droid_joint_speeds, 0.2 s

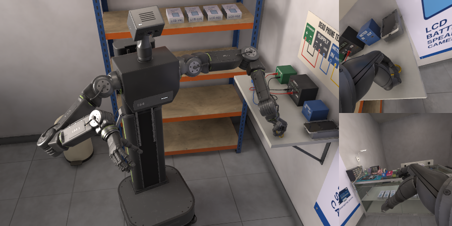R joints 31 57 -15 138 31 -67 98, 518 -205 296, 60 61 -52, 80 -52 30, 81, tips 13 -10 103, 18 89 104, 3 90 105, -11 90 102, -24 88 86. L joints 16 88 -40 106 50 -79 124, 389 540 7, 10 -9 -99, 7 -99 10, 0, tips 15 -32 91, 16 -43 92, 5 -38 53, -9 -36 47, -18 -35 43. Torso joints 713. Base. Camera 1234 -362 1026, -74 29 -60, 39 92 -4

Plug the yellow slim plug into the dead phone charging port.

[0.00, 0.00, 0.00, 0.00, 0.00, 0.00, 0.00, 0.00, 0.000, 0.000, 0.000, 0.000, 0.000, 0.000, 0.000, 0.000, 0.000, 0.000, 0.000, 0.000, 0.000, 0.000, 0.000, 0.02, -0.10, 0.02, -0.07, -0.03, -0.04, -0.06, 0.99, 0.001, 0.014, 0.007, -0.001, -0.010, 0.007, 0.000, 0.000, 0.000, 0.000, 0.000, 0.000, 0.000, 0.000, 0.000, 0.000, 0.000, 0.000, 0.00]
